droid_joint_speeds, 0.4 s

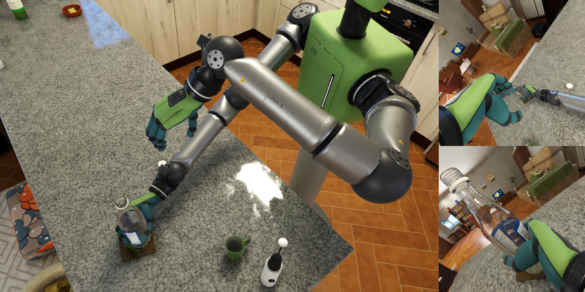R joints 62 -20 -57 19 -8 2 129, 756 241 968, 25 93 -28, 97 -25 2, 28, tips 17 23 122, 19 68 123, 4 66 124, -13 73 121, -28 82 109. L joints 115 42 -87 93 83 -83 46, 592 172 1269, -1 0 -100, -99 11 1, 47, tips 15 -16 124, 21 -77 125, 4 -77 125, -13 -78 121, -28 -81 110. Camera 644 638 1778, -20 -61 -77, -95 31 0

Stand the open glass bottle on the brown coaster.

[0.00, -0.03, 0.08, -0.07, -0.03, 0.05, -0.05, 0.70, -0.011, -0.114, 0.048, -0.001, 0.061, 0.017, -0.001, 0.022, 0.008, -0.001, 0.017, 0.003, -0.002, 0.012, -0.001, 0.00, 0.00, 0.00, 0.00, 0.00, 0.00, 0.00, 0.51, 0.000, 0.000, 0.000, 0.000, 0.000, 0.000, 0.000, 0.000, 0.000, 0.000, 0.000, 0.000, 0.000, 0.000, 0.000]
